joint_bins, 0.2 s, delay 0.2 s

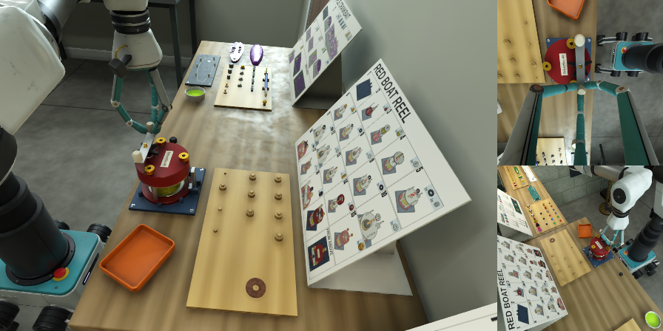R joints 103 23 -81 125 101 -96 -47, 438 39 142, 0 0 -100, -87 49 0, 13, tips 0 -11 199, 12 8 199, -12 8 199. Torso joints 260. Base. Camera 662 -470 530, -2 73 -68, 99 8 6

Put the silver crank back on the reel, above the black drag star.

128 128 128 128 128 128 128 28 128 126 128 129 129 128 127 129 128 128 128 128 128
